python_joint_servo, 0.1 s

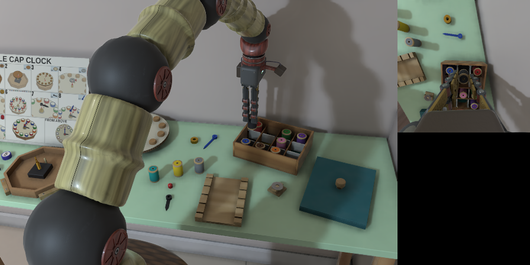R joints 5 50 20 54 -1 56 -90, 794 -64 125, -1 -1 -100, 100 -8 -1, 28. Torso joints 277. Base. Camera -217 -280 843, 74 29 -61, 33 -94 -5
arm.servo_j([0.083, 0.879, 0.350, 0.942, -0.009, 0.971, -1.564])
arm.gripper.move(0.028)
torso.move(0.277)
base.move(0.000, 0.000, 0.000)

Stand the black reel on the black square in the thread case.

arm.servo_j([0.082, 0.892, 0.353, 0.937, -0.009, 0.961, -1.563])
arm.gripper.move(0.000)
